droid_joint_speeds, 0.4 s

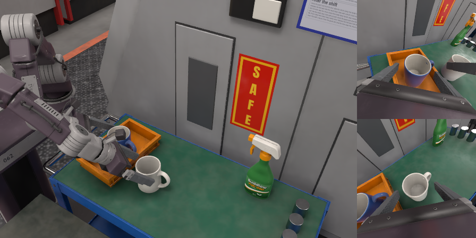R joints -15 40 89 56 33 91, 559 70 972, 33 56 -76, 87 -50 1, 110. L joints -49 29 130 -69 61 157, 391 134 963, 53 63 -57, 77 -64 1, 110. Torso joints 635. Camera 1021 -457 1761, -40 65 -65, 85 53 0

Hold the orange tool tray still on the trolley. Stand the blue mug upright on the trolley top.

[0.35, -0.18, 0.24, 0.09, 0.57, -0.77, 0.43, 0.08, -0.38, 0.00, 0.32, -0.19, -0.55, 0.00, 0.000]
